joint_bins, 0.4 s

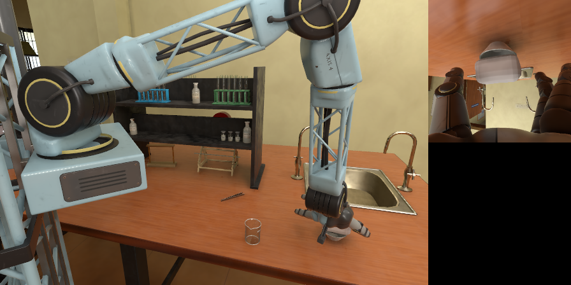R joints 35 66 14 106 -54 -34 -85, 790 -136 70, 69 32 -65, -35 93 9, 152, tips 0 -91 177, 30 123 159, 0 90 178, -30 122 159. Torso joints 633. Camera 82 -606 583, 44 85 -29, 89 -46 -2

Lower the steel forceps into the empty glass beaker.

123 111 127 138 135 145 127 237 128 137 128 128 128 128 128 119 128 128 128 128 128
